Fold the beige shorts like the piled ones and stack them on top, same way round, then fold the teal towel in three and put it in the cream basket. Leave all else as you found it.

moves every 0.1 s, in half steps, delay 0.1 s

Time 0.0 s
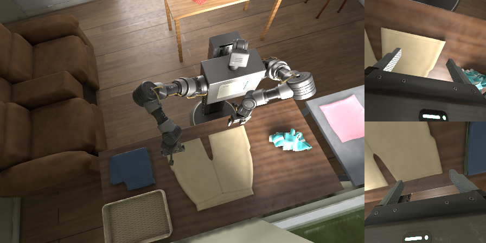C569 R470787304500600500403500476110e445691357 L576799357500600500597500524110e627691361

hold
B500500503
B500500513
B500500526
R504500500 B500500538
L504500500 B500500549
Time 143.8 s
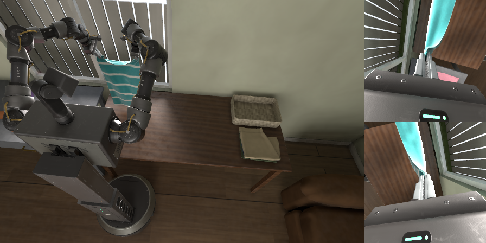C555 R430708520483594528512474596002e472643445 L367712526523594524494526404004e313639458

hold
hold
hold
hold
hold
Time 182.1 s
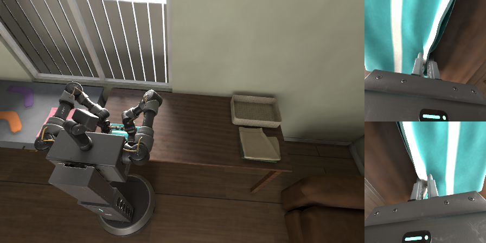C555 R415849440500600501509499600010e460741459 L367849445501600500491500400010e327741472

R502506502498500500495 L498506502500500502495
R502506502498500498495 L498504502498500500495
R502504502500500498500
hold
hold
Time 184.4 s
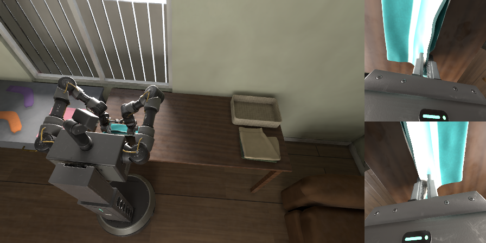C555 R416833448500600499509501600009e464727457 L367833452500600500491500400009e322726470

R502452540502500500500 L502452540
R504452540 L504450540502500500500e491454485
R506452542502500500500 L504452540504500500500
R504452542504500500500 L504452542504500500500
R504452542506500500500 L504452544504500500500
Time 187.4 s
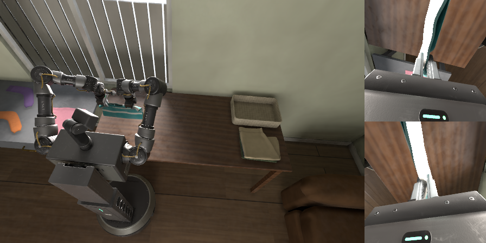C555 R418783474501599513509487599009e470692439 L370783478501599513491513401009e313692453

hold
hold
hold
hold
hold
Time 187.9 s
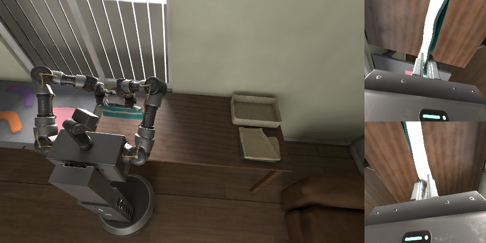C555 R418783474501599513509487599009e470692439 L370783478501599513491513401009e313692453

B500500492
B500500477
L504500500502502500500 B500500460
B500500445
R506500498 L508498498 B500500437
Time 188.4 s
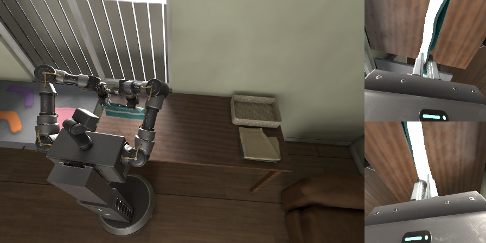C555 R425783472502599513515487598009e475692434 L377783479502599514485514402009e319692458

B500500435
L500498498 B500500441
B500500451
B500500468
L496500500 B500500487
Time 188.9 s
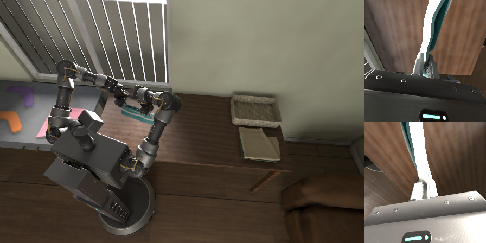C555 R451783459505599513536486592009e490692411 L405783477505599514464514408009e344691469

R496498502 L494500502 B500500497
B500500499
B500500497
B500500495
B500500493
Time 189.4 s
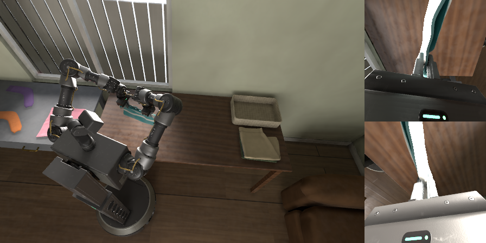C555 R453783458505599513538486591009e492692408 L408783477505599513461514409009e347692470

B500500492
B500500490
B500500489
R500500500 B500500488
B500500487
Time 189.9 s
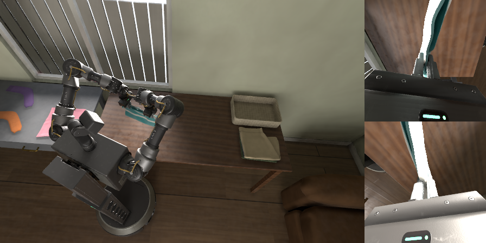C555 R456783455506599512542486590009e493692405 L412783476506599513458514410009e351692471

B500500486
B500500485
B500500484
B500500483
B500500483
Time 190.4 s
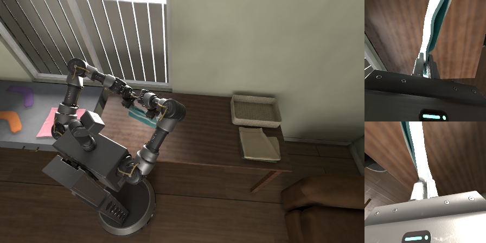C555 R462783451506599512546486588009e496692399 L419783474506599513453514413009e357692473

B500500483
B500500483
B500500482
B500500482
B500500482
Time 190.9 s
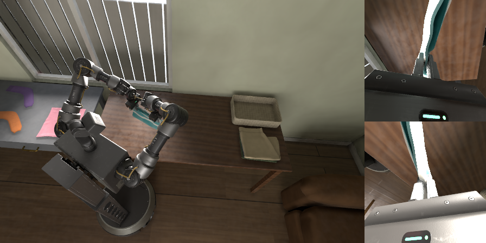C555 R468783446507599512552486584009e499692391 L427783471507599512448514416009e365692474

B500500482
B500500483
B500500484
B500500484
B500500485
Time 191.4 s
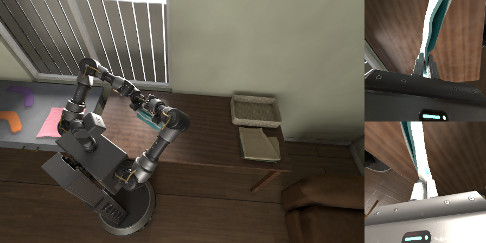C555 R474783440508599511557486581009e501692384 L434783468508599512442514420009e373692475

B500500486
B500500487
B500500488
B500500489
B500500491
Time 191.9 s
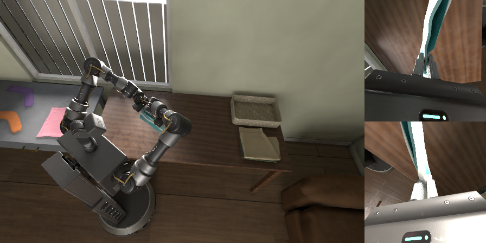C555 R479783435508599511562486578009e502692377 L440783465509599511438514423009e380692476

B500500492
B500500493
B500500495
B500500497
hold
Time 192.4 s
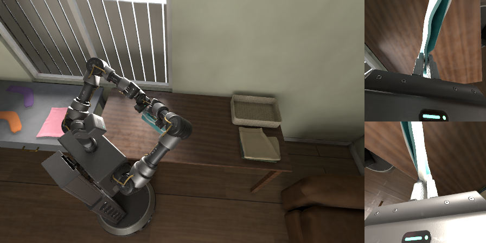C555 R480783433509599511564486576009e503692374 L443783464509599511436514424009e382692476

hold
hold
hold
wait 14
B497500500
B485500500
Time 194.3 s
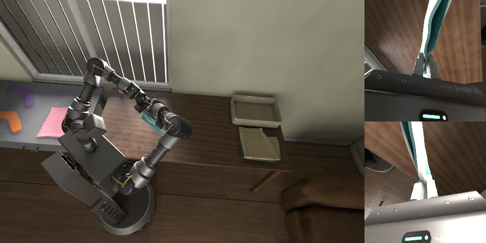C555 R481783432509599510564486576009e503692374 L443783464509599511436514425009e382691475

B469500500
B456500500
B451500500
B452500500
B463500500
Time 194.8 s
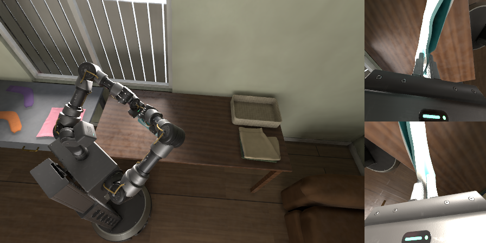C555 R469783419509599510564486576009e492692361 L432783451509599511436514425009e371692463

B478500500
B493500498
B500500490
B501500480
L500498496 B500500468
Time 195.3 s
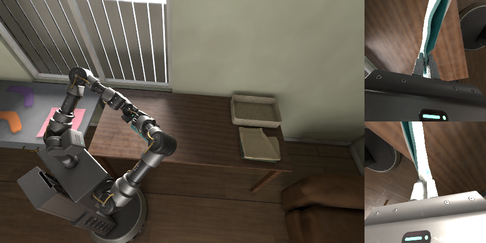C555 R464783411509599510564486575009e485692352 L427783442509599511435514425009e366692455

B500500458
R500498494 B500500448
L504500498 B500500440
B500500434
R502500498 B500500429
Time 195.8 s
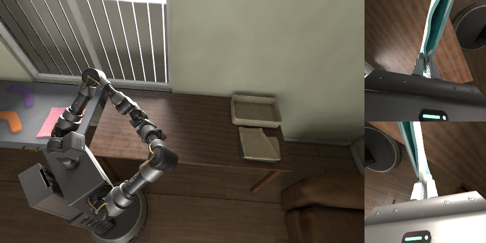C555 R476783390511599508578486562009e487692326 L446783428511599509422514439009e392692451

B500500423
B500500420
R500498498500502500500 B500500420
L500500500500502500500 B500500420
B500500421
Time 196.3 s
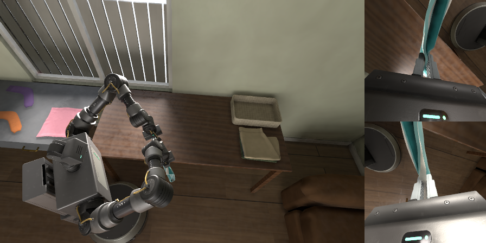C555 R488783359512599506591486540009e482692297 L468783404513599506409514461009e419692442

B500500427
B500500432
R498500500 B500500438
B500500444
B500500454
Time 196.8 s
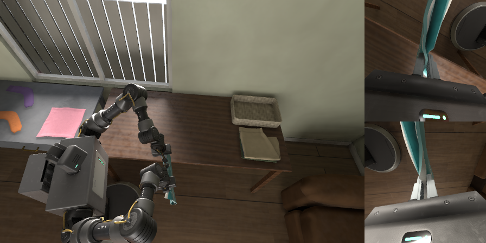C555 R490783323513599502598486512009e465692264 L484783371514599502402514489009e450692420

R500500502 B500500464
L498500504 B500500474
R500498504 B500500485
R500498504 L500500506500500500500 B501500495
B504500500
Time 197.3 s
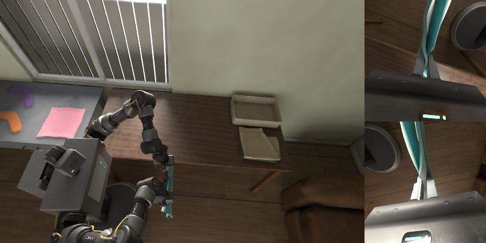C555 R488783310514599500599486501009e459692256 L487783359514599501401514499009e457692413

R500500502500500500500 B509500501
B514500501
B519500500
L502500498 B525500500
B530500500
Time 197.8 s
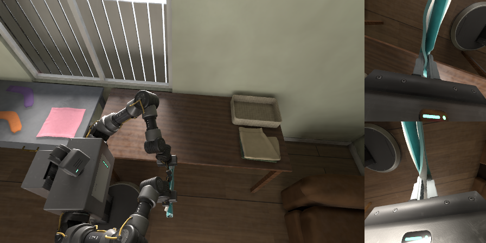C555 R495783311514599500599486502009e468692256 L494783360514599501401514499009e465692413

B535500501
B539500500
B544500500
B548500500
B552500500
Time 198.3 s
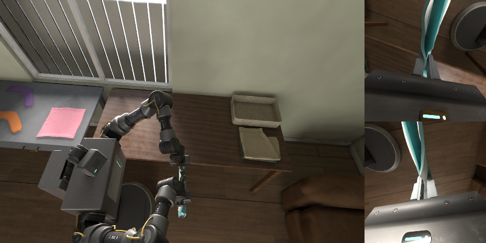C555 R516783311514599500599486502009e489692256 L515783360514599501401514499009e487692413

B556500500
B559500500
B563500500
B565500500
B569500500
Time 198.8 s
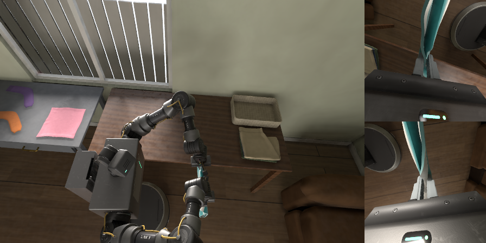C555 R544783312514599500599486502009e514692256 L543783360514599501401514499009e512692414

B569500500
B572500500
B572500500
B575500500
B576500501
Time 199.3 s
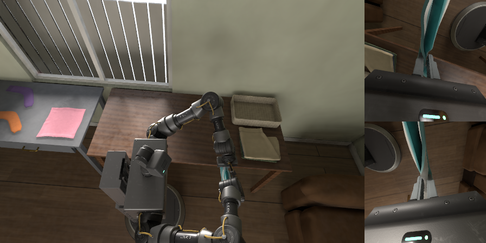C555 R581783312514599500599486502009e552692257 L581783361514599501401514499009e550692414

B577500501
B575500500
B576500500
B574500500
B572500500
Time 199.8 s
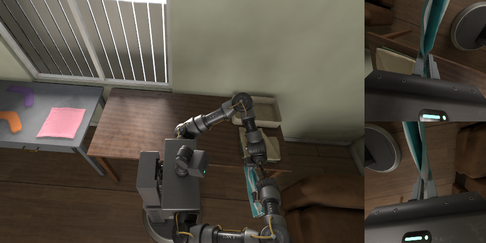C555 R627783313514599500599486502009e601692258 L626783361514599501401514499009e599692415

B571500500
B571500500
B568500500
B565500500
B561500500
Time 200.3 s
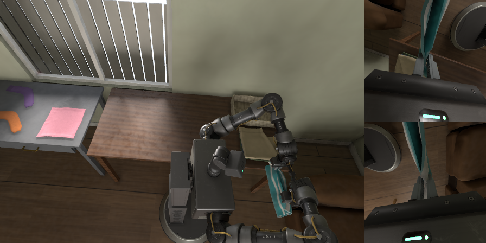C555 R661783313514599500599486502009e632692258 L660783362514599501401514499009e629692415

B558500500
B555500500
B551500500
B548500500
B544500500
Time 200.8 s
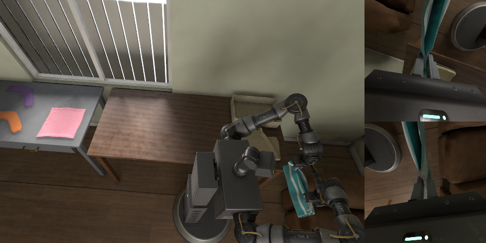C555 R692783314514599500599486502009e663692259 L691783362514599501401514499009e660692416

B539501500
B534501500
B529500499
B524500498
B519500500
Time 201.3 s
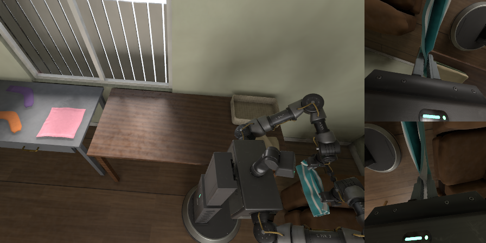C555 R714783314513599500599487502009e685692259 L713783363514599501401514499009e682692416

B514500500
B509500500
hold
B501500505
B501500512
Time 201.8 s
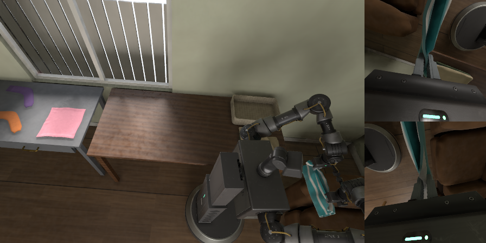C555 R719783314513599500599487502009e690692259 L718783363514599501401514499009e687692416

B504500520
L502502504 B506501528
R504502504 B507501535
B508501542
L498498502 B510501548
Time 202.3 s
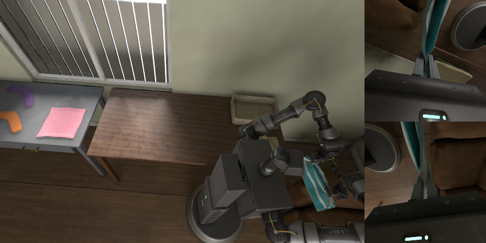C555 R723783327513599502598487511009e701692271 L718783375514599502402514489009e680692427

B511501555
R500498502500498500500 L500500502500498500500 B512501562
L500500504 B513501567
B514501570
R498500502 B515502574
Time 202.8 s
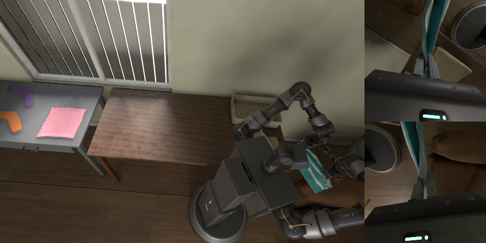C555 R728783356513599505593486533009e720692298 L712783402513599505407514467009e663692445

B516502578
B517502580
B517502580
R500500500500498500500 L498500500500498500500 B516502582
B516502584
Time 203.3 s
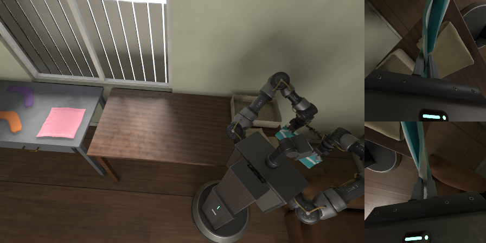C555 R726783393511599508581486557009e733692330 L698783432511599509419514444009e642691459

B517502582
B517502581
B516502578
B515502577
R498498498 B514502571
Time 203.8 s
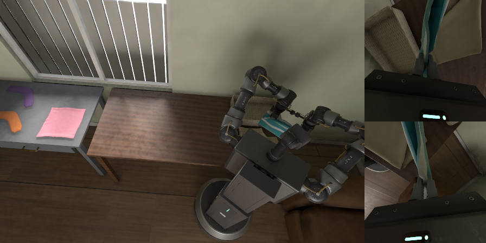C555 R711783432508599511559487579009e737692375 L672783461508599512440514421009e611692469

B513502568
B512502562
B511502558
B510502552
R502498498 L502498498 B509501546
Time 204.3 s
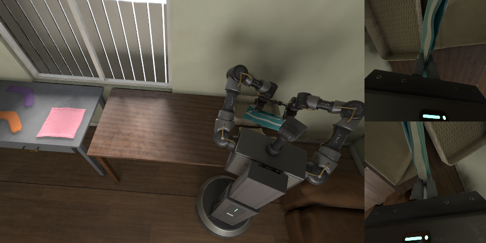C555 R691783458505599513538486592009e730692409 L646783477505599513462514409009e585691470

B507501538
B506501532
R502500496 B504501525
B503501518
R502500498 L502500500 B501501509
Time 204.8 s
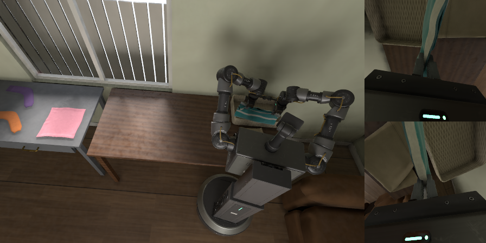C555 R678783470503599513525486596009e723692427 L631783483503599514474514404009e571691467

hold
hold
hold
hold
hold
